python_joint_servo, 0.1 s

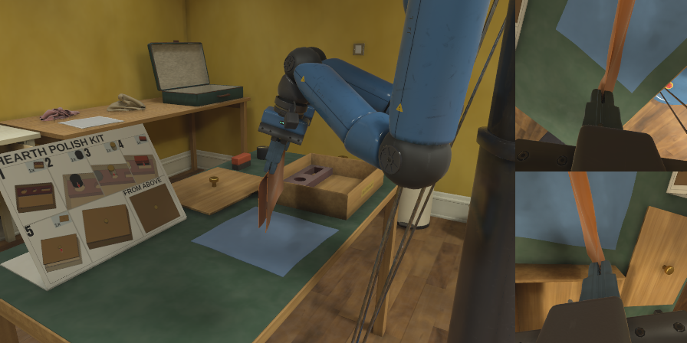R joints 11 -22 135 3 -97 -100, 348 -251 984, 29 -1 -96, 96 0 29, 2. L joints -52 -2 118 -13 -105 -43, 349 -39 986, 29 -1 -96, -96 -1 -29, 2. Torso joints 789. Base. Camera 205 793 1245, 19 -93 -31, -98 -20 -1
right.servo_j([0.188, -0.379, 2.364, 0.049, -1.693, -1.743])
right.gripper.move(0.002)
left.servo_j([-0.903, -0.028, 2.064, -0.234, -1.836, -0.745])
left.gripper.move(0.002)
torso.move(0.789)
base.move(0.000, 0.000, 0.000)

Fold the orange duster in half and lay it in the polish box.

right.servo_j([0.201, -0.380, 2.363, 0.057, -1.691, -1.756])
right.gripper.move(0.000)
left.servo_j([-0.910, -0.023, 2.059, -0.238, -1.839, -0.739])
base.move(-0.006, -0.027, -0.043)
